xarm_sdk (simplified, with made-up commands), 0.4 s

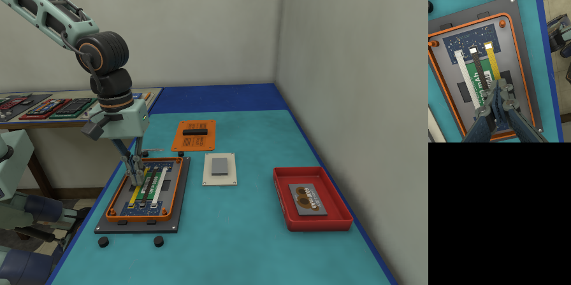R 416 -254 44, 1 0 -100, -92 40 -1, 0. Base. Camera 429 -744 400, 30 80 -52, 93 -38 -4
arm.set_servo_cartesian([416.1, -253.8, 43.7, -179.4, -0.1, -113.4])
arm.set_gripper_position(0)
base.move(0.0, 0.0, 0.0)

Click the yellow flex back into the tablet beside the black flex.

arm.set_servo_cartesian([416.2, -253.8, 27.4, -179.6, -0.1, -113.5])
base.move(0.2, -0.1, 0.0)
